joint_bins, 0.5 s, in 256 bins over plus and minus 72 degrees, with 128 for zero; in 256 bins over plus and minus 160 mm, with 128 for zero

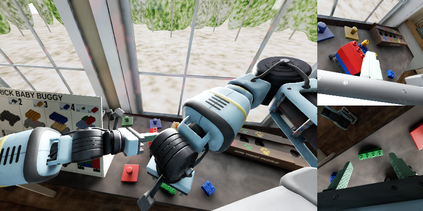R joints 125 25 -104 136 -94 78 -28, 299 -76 863, 0 -1 -100, 65 76 -1, 82. L joints 109 35 -98 121 51 -19 58, 436 -67 925, 19 -89 -41, -80 -38 46, 0. Torso joints 381. Base. Camera 204 -21 1290, 72 -18 -67, -25 -97 0

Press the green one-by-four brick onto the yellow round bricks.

120 127 121 125 116 125 129 191 128 128 128 128 128 128 128 1 128 128 128 128
